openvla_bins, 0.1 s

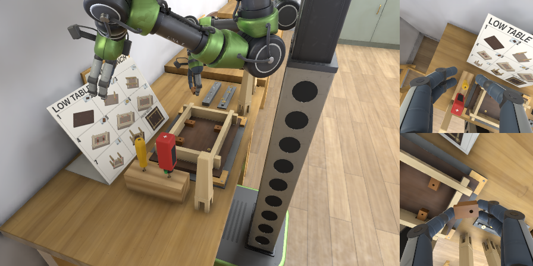R -18 -185 1069, -2 76 65, -27 -62 73, 38, tips 0 -28 145, 12 27 146, -12 27 146. L -235 -111 618, -36 75 56, 1 -59 80, 33, tips 0 26 145, 12 -25 146, -12 -25 146. Base. Camera 1413, 0 -79 -61

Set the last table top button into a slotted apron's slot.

128 144 115 128 110 114 47 128 128 128 128 128 128 128 128 128 128 128 128 128 128 128 67 128 128 128 128 128 128 128 128 128 128 128 128
